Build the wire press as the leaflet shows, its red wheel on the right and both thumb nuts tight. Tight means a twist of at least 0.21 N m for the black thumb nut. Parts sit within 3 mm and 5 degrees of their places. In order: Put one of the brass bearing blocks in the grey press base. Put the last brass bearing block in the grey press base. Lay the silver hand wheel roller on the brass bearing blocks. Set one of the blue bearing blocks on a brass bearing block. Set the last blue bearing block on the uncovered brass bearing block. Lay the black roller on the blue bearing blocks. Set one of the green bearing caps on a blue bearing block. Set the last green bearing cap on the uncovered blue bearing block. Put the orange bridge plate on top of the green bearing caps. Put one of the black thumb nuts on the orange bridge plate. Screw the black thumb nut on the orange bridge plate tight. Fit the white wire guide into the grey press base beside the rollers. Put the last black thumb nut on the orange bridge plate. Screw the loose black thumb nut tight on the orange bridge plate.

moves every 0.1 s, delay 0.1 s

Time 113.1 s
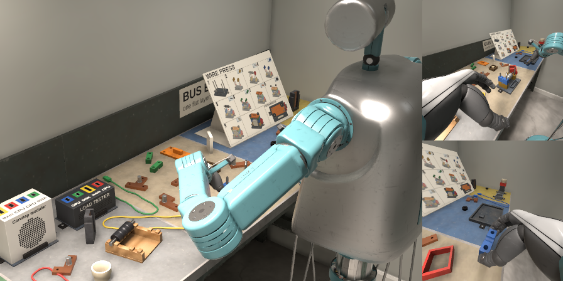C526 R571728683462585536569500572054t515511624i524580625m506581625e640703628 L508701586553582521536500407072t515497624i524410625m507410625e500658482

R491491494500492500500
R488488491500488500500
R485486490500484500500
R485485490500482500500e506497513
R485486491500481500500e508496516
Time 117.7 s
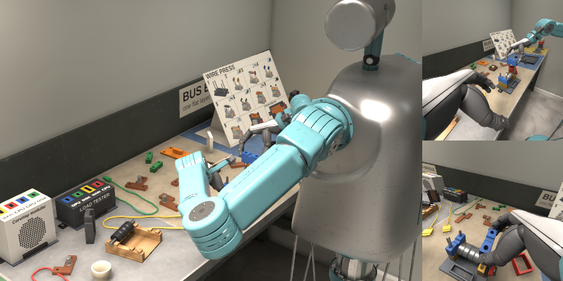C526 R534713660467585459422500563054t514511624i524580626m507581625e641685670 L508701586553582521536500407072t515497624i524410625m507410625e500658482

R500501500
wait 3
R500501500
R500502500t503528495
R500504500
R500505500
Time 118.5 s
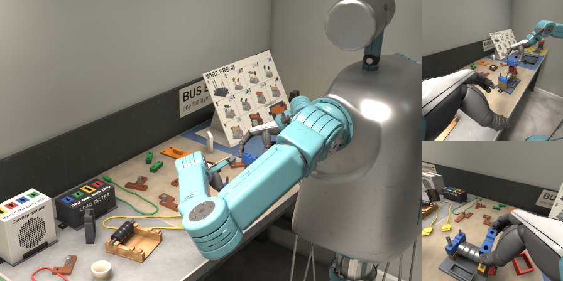C526 R534714660467585459422500563054t514511624i524580626m507581625e641685669 L508701586553582521536500407072t515497624i524410625m507410625e500658482

R500506500
R500507500
R500507500
R500507500500500500500
hold
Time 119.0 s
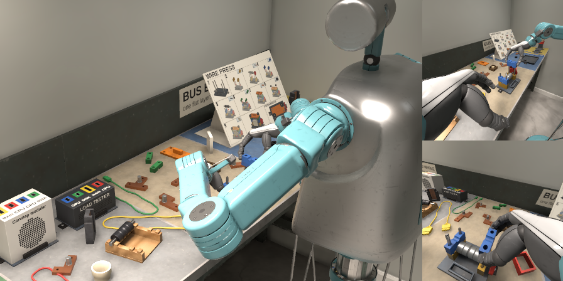C526 R534716661467585459422499562054t516511624i524580625m508580625e642686669 L509701586553582521536500407072t515497624i524410625m507410625e500658482

hold
R500504500
R500502500
R500500500
R500499500
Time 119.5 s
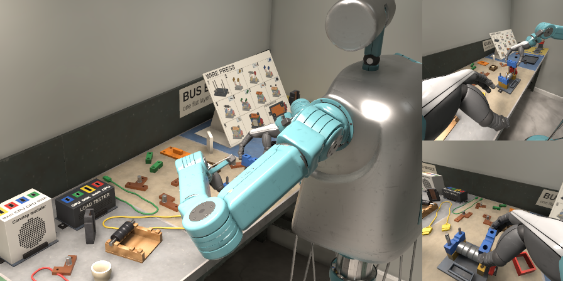C526 R534716661466585460422499562054t516511624i524580625m508580625e642686669 L509701586553582521536500407072t515497624i524410625m507410625e500658482

R500499500
hold
hold
R500499500500501500500
Rt503528495i498486498m499487497
R500499500499501499500
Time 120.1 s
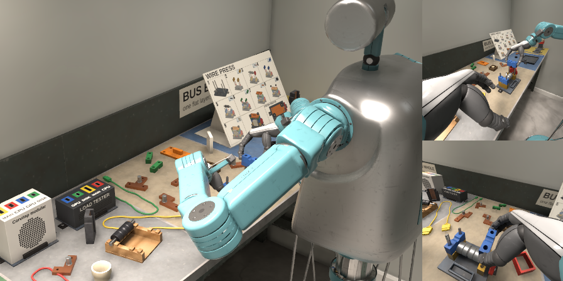C526 R534716661467585460422499563054t515511624i524580626m507580625e642686669 L508701586553582521536500407072t515497624i524410625m507410625e500658482

R500500500
R500501500
R500503500500501500500
R500504500
R500504500
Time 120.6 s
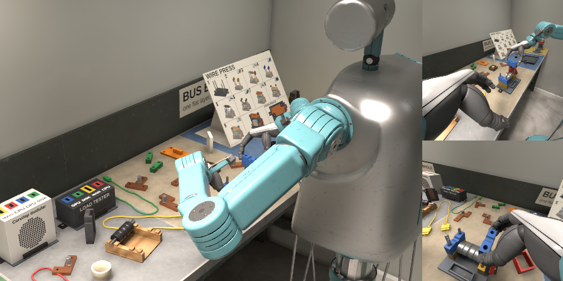C526 R534716661467585459423501564054t516511624i523580625m507580625e641686668 L508701586553582521536500407072t515497624i524410625m507410625e500658482

R500503500
R500503499
hold
R500500500
hold
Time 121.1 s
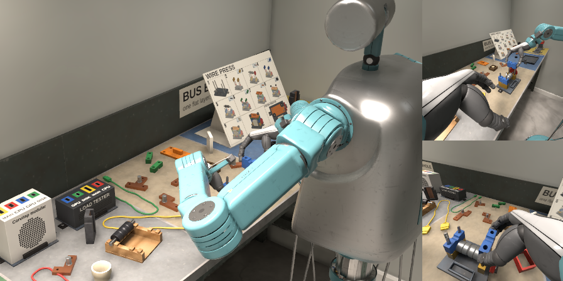C526 R534718660467585459423501564054t516511624i523580626m507580625e642687668 L508701586553582521536500407072t515497624i524410625m507410625e500658482

hold
hold
R500502500
R500505500
R500511499499500500500
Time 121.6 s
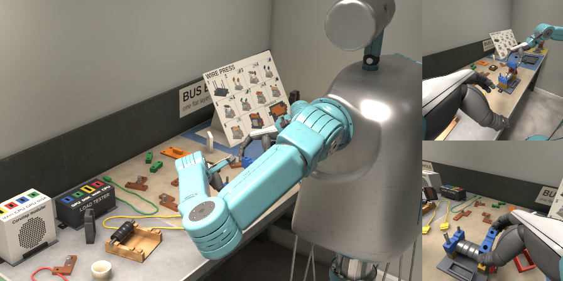C526 R534718661467585459423501564054t516511624i523580625m507580625e642687668 L508701586553582521536500407072t515497624i524410625m507410625e500658482

R500516500
R500520500
R500521500
R500519500
R500515500
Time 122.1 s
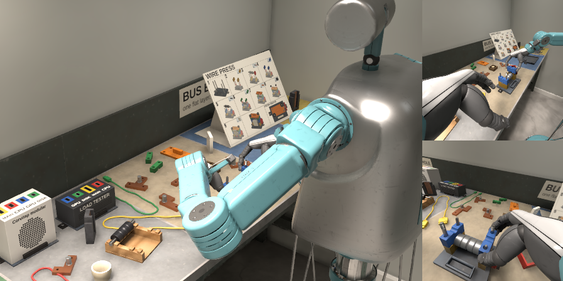C526 R534727661467585459423501564054t516511624i523580625m507580625e642689665 L508701586553582521536500407072t515497624i524410625m507410625e500658482

R500509500
R500505499
hold
R500501500
R500501500500499499500
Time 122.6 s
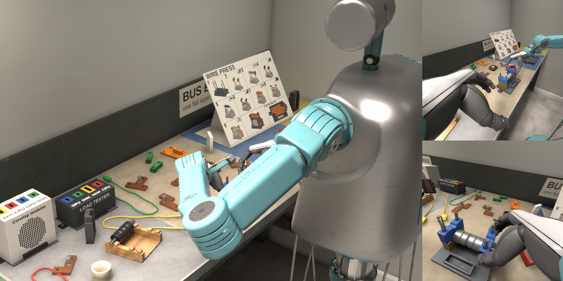C526 R534731661467585459423501564054t516511624i523580625m507580625e642690664 L509701586553582521536500407072t515497624i524410625m507410625e500658482

hold
hold
hold
Rt500515499i500493500m499493499
Rt499500500i500499500m500499500
Rt500499500i500501500m500501500
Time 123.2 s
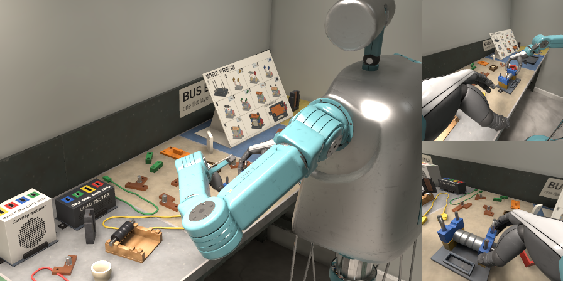C526 R534731661468585459423501563055t516510625i524580626m507580625e642689664 L508701586553582521536500407072t515497624i524410625m507410625e500658482

Rt500499500i500502500m500502500
Rt500499500i500502500m500502500
Rt500498500i500503500m500503500
Rt500493500i500508500m500508500
Rt500495500
hold
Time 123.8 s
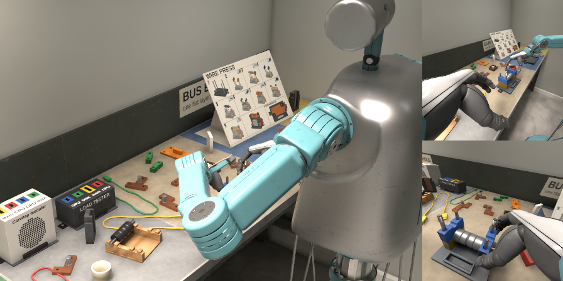C526 R534731660468585458423502563068t516504625i524587626m507587625e642689664 L508701586553582521536500407072t515497624i524410625m507410625e500658482

hold
R500498500
R500495500t500501500
R500488500
R500480500
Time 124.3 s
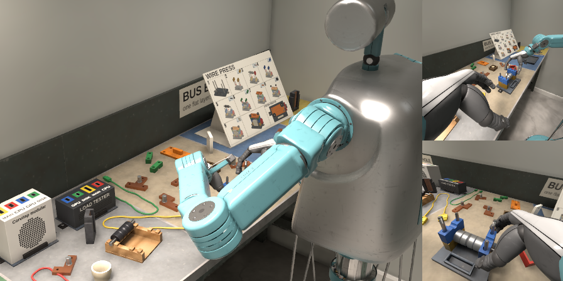C526 R534730660468585458423502563072t515503625i524590626m507590625e642689665 L508701586553582521536500407072t515497624i524410625m507410625e500658482

R500476500
R500478501
R500485500
R500493500
hold
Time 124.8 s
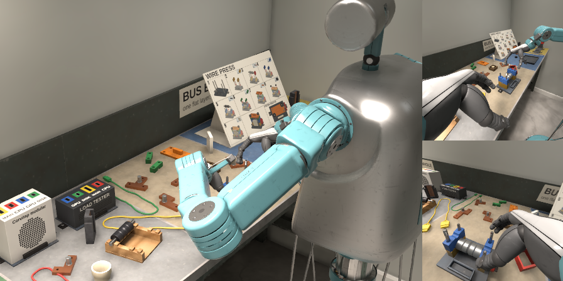C526 R534720660468585458423502563072t515503625i524590626m507590625e642687667 L508701586553582521536500407072t515497624i524410625m507410625e500658482

hold
hold
R499497503500499501500 L496501500500499500500t500494500i500505500m500506500
R500492505499496501500 L490502500500497501500t500489500i500511500m500511500
R504484508499492501500 L480503499501494502500t500499500i499500500m500501500
R509478508499489501500 L471505499501491503500t500492500i499503500m500503500
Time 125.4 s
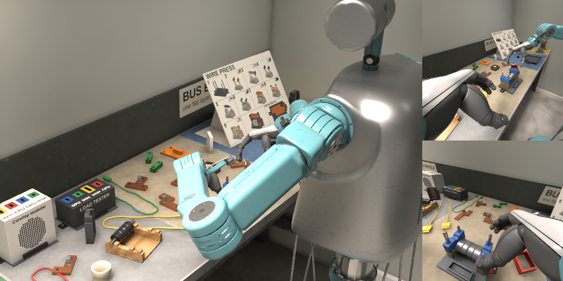C526 R534717662469584456420501560072t515503625i524590626m507590625e642686669 L506702586552582523539501408058t515490624i524417626m507417625e500658482

R518474504499486501500 L461508498502488504500t500499500i500503500m500503500
R527474498499483501500 L455511498502486505500t500496500i500504500
R535477492498481501500 L452513497501484506500t500497500i500505500m500504500
R539482486498481501500 L452513498501484506500t500491499m500504499
R538487483498483501500 L452515498501484506500t500499500i500502500m500502500
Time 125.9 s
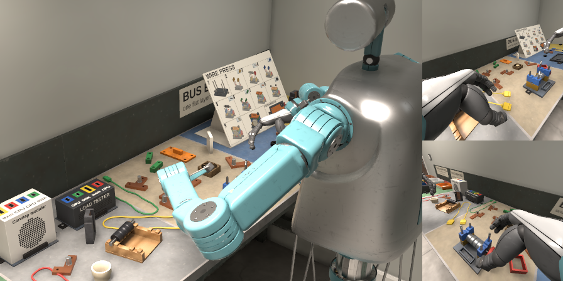C526 R547705661480583448407501536072t515503625i524590626m507590625e651672679 L483707586538585536559507420051t515486625i524420626m507420625e501658481

R534490482498485501500 L452517499501484506500t500496500i500503500m500503500
R526494486498488500500 L453518499500484506500t500502501i500501500m500500501
R517497490499492500500 L454519499500484506500t500501500m500499500
R508499495499496500500 L454520499499484506500i500499500
R503500498 L455521499499484506500
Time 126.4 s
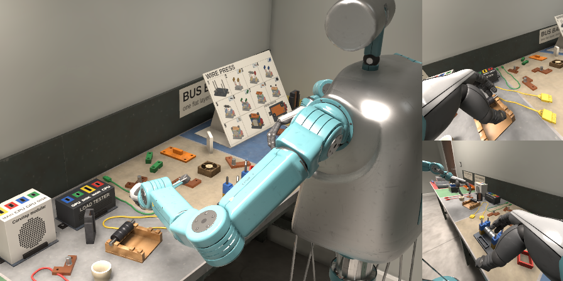C526 R561701653491582443401500516072t515503625i524590626m507590625e662660681 L458716586518588545578514439047t515484625i524422626m507422625e502665485

L459520499499485506500
L464519499499487505500
R500500500 L473515500499490504500
L482510500499493503500
L491505500
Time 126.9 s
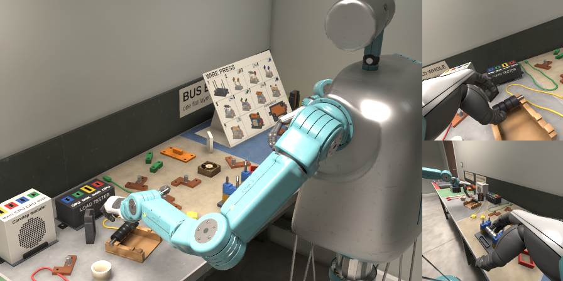C526 R562701653491582443401500515072t515503625i524590626m507590625e662660681 L440725585502589545588520458048t515484624i524422626m507421625e503676495

hold
hold
hold
L500503502
L500508505
L500516509
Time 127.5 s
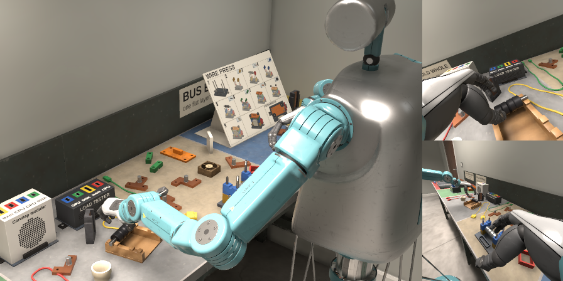C526 R562701653491582443401500515072t515503625i524590626m507590625e662660681 L438727586500589545589521459048t515485624i524422626m507421625e504677497

L499522511500499500500
L499524513
L499522512
L500517509
L500511505
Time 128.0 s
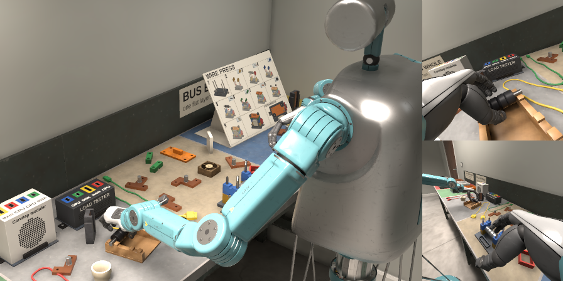C526 R562701653491582443401500515072t515503625i524590626m507590625e662660681 L438738592500589545589520460048t515485624i524422626m507421625e505682505

L500504502
hold
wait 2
Lt500495500i500505500m500505500
hold
Lt500495500i500505500m500505500
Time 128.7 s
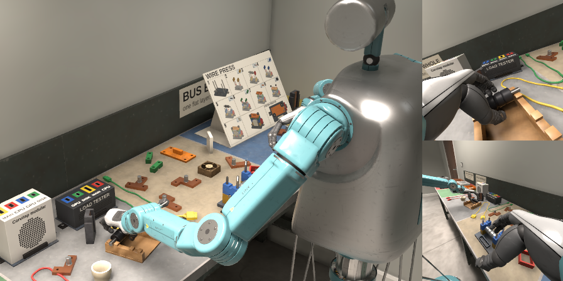C526 R562701653491582443401500515072t515503625i524590626m507590625e662660681 L438740593500589545589521460046t515484624i524423626m507422625e505684508

Lt500496500i500506500m500505500
Lt500496500i500506500m500505500
Lt500496500i500506500m500505500
Lt500496500i500506500m500505500
Lt500495500i500500499m500505500
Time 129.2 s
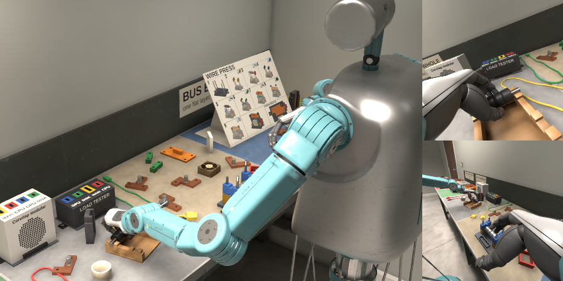C526 R562701653491582443401500515072t515503625i524590626m507590625e662660681 L438739593500589545589521460031t515477625i524432626m507431625e505684508

Lt500501500m500505500
Lt500494499i500505499m500502499
Lt501483495i499511498m499507497
Lt502472491i498515496m499511495
Lt503470490i498515496m499512495
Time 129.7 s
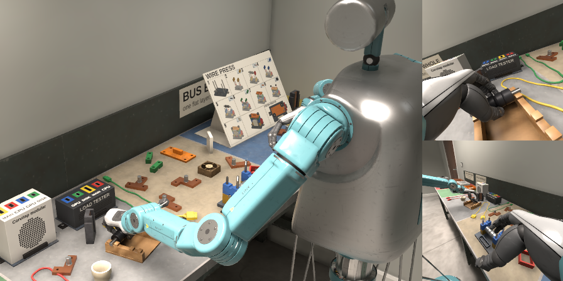C526 R562701653491582443401500515072t515503625i524590626m507590625e662660681 L438739592500589545589521460027t515476625i524434625m507434625e505684508

L500497500i498516495m499513495
L500491500
L499483500
L499475500m500512495
L500469500
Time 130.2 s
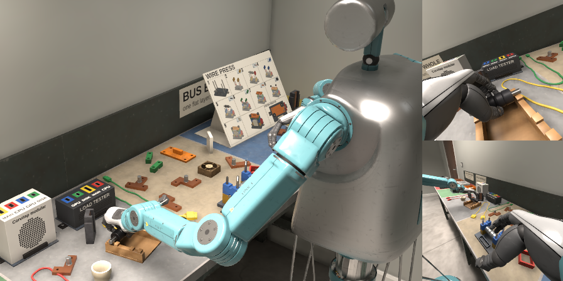C526 R561701653491582443401500515072t515503625i524590626m507590625e662660681 L438737592500589545589520460025t514475624i524434625m506435625e505683507

L500470500
L500476500
L500485500
L500492500
hold
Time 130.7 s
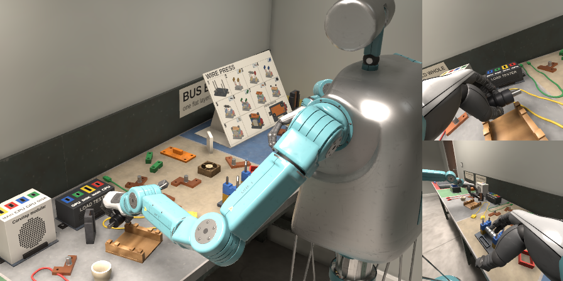C526 R562701653491582443401500515072t515503625i524590626m507590625e662660681 L438725592500589545589521460025t514475624i524435625m506435625e504680503

hold
L504497503
L510494507500501500500
L520490515500502500500
L529488522500503500500
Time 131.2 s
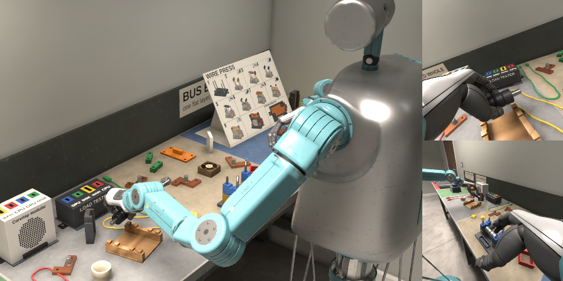C526 R562701653491582443401500515072t515503625i524590626m507590625e662660681 L440723594500589545589521459025t514475624i524435625m506435625e504681503

L538486529501503500500
L542484532501503500500e508512512
L544484533501504500500
L544486533500504499500t505471490i497516495
L545488534500504499500
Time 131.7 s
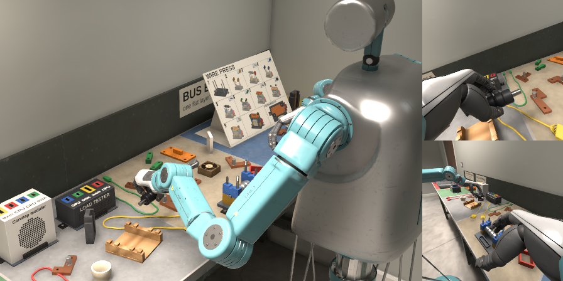C526 R562701653491582443401500515072t515503625i524590626m507590625e662660681 L461717610502589546586521454025t514475624i524435625m506435625e508686508

L545488535501504499500
L545490535501504500500
L545491534501504500500
L545492534501504499500e513510529
L545493534501504499500e514508530
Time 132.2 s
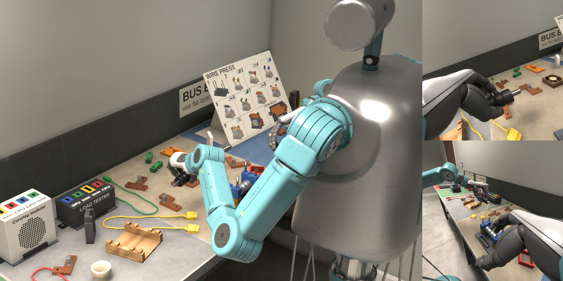C526 R562701653491582443401500515072t515503625i524590626m507590625e662660681 L484712628506588546583521449025t515475624i523434626m506435625e515694522

L545495535501504500500e516507532
L545497534500504500500e516505532
L543498532500504499500e507500528
L538499529501503499500e505498525
L529500522501503500500e507500520
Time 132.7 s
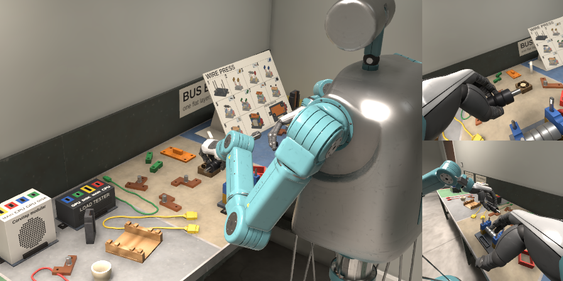C526 R562701653491582443401500515072t515503625i524590626m507590625e662660681 L507711645510588546580520443025t515475624i523434626m506435625e522697537

L520500515e508501514
L511499507
hold
L500499499500500499500
hold
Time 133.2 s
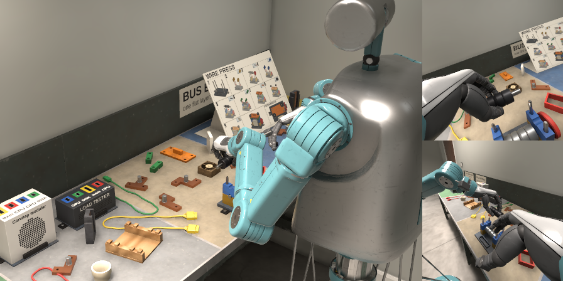C526 R562701653491582443401500515072t515503625i524590626m507590625e662660681 L515711651511588546579521442025t515475624i523434626m506435625e525697544

hold
L502499500
L505500499
L511502499500501500500
L516504499
L519506499500501500500
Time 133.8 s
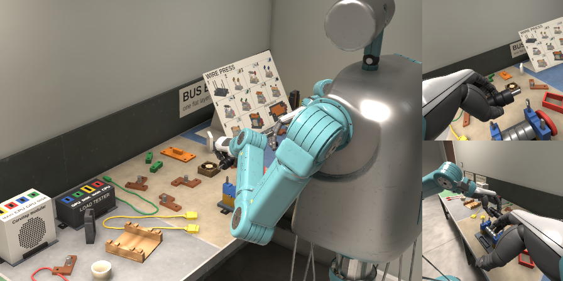C526 R562701653491582443401500515072t515503625i524590626m507590625e662660681 L517712650512588546578520441025t515475624i523434626m506435625e526697543

L519510498
L514514498500501500500
L510518499
L505519499
L502517499
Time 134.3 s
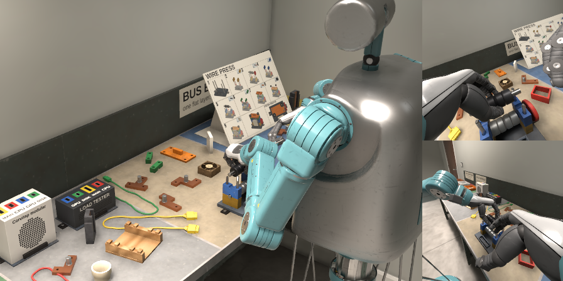C526 R562701653491582443401500515072t515503625i524590626m507590625e662660681 L525719650512588546578520440025t515475624i523434626m506435625e532700541

L500513499
L499508500
L500504500
hold
hold
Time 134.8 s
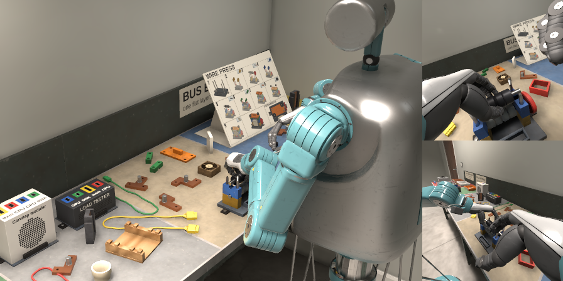C526 R562701653491582443401500515072t515503625i524590626m507590625e662660681 L525725650512588546578520440025t515475624i523434626m506435625e534701540

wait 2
L500500500
L500501500e497499500
L500503499e497499499
L499503499
L500504499
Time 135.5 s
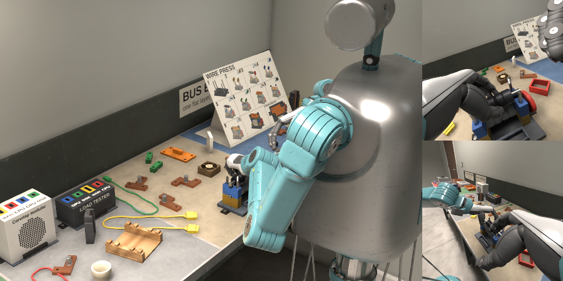C526 R562701653491582443401500515072t515503625i524590626m507590625e662660681 L525726650512588546578520440025t515475624i523434626m506435625e533700540

L500503500
L500502500
hold
hold
Lt505471490i498517494m499511496
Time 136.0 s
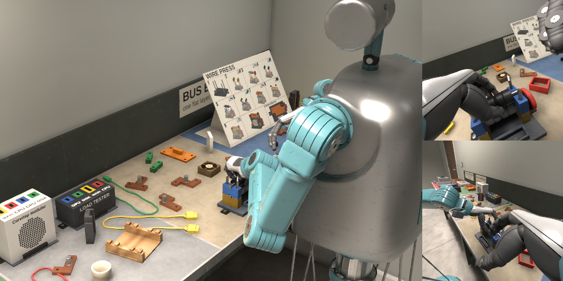C526 R562701653491582443401500515072t515503625i524590626m507590625e662660681 L525728650512588546578520440025t515475624i523435626m506435625e533700540

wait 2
L500500500t503485497i499509498m500506498
Lt500499500i499500500m501500500
Lt500501500i500499500m500499500
Lt500501500i500498500m500498500
Lt500501500i500498500m500498500
Lt500502500i500497500m500497500
Lt500507499i500492500m500492500
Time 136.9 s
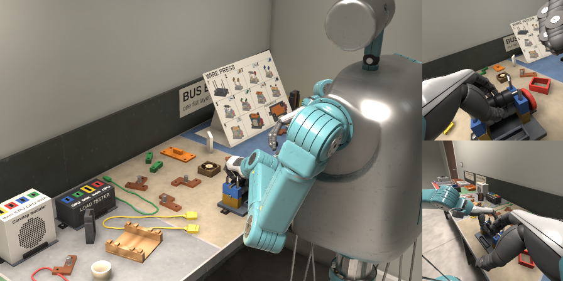C526 R562701653491582443401500515072t515503625i524590626m507590625e662660681 L525728650512588546578520440031t515478625i523432626m506432626e533700540

Li500492500m500492500
Lt501503500
hold
hold
hold
L500498500
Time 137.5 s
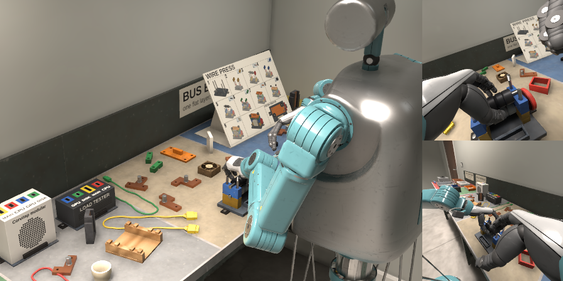C526 R562701653491582443401500515072t515503625i524590626m507590625e662660681 L525728650512588546578520440044t515483625i523423626m506424626e533700540

L501495500
L500487498
L499477496500501499500
L496468489500503498500
L494463480500506497500e476494487
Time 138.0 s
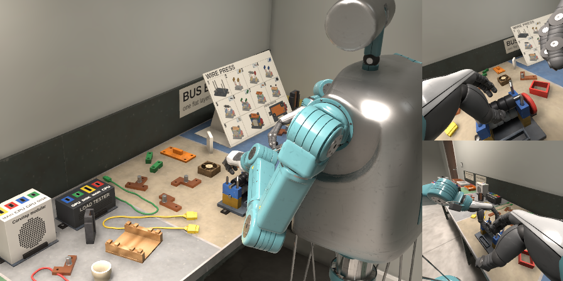C526 R562701653491582443401500515072t515503625i524590626m507590625e662660681 L525721648514588546577520439044t515483625i523423626m506424626e532700540

L491463470500509496500e468491477
L488467461499511495500e464487466
L486472454499513494500
L486476451499514494500
L486481449499514494500
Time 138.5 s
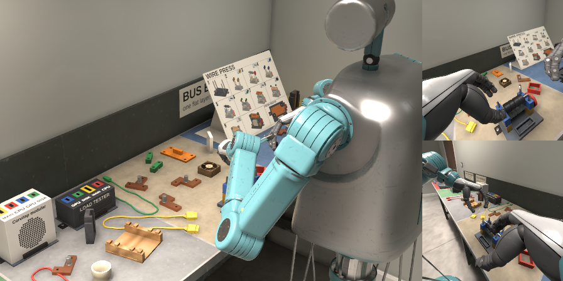C526 R562701653491582443401500515072t515503625i524590626m507590625e662659681 L520704630529586542566513426044t515483625i523423626m506424626e517695526

L485485448498513494500
L485490447498513494500
L485495446498513494500
L485500448497512494500
L486504452497511494500
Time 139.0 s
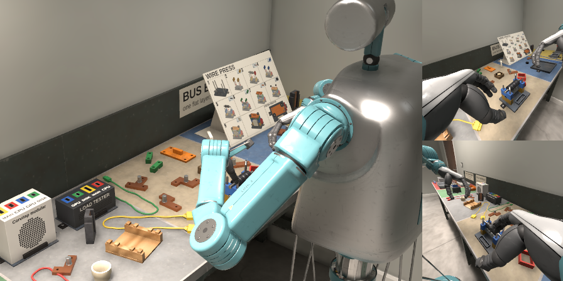C526 R562701653491581443401500515072t515503625i524590626m507590625e662660681 L513699602545584530548505413044t515483625i523423626m506424626e504677498

L488507461498510495500
L491507472499507496500
L495505483499504498500
L498502492
hold
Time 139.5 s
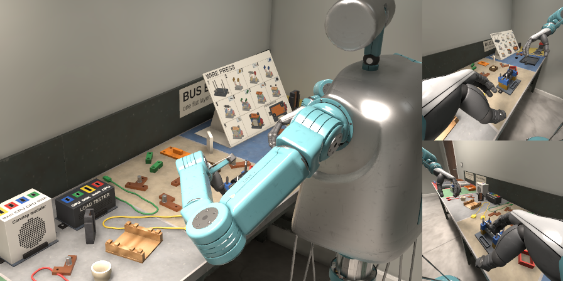C526 R562701653491582443401500515072t515503625i524590626m507590625e662660681 L509701586553582522537500407044t515483625i523423626m506424626e502661482

hold
hold
B501499503
B504496511
B508491523
B512487536
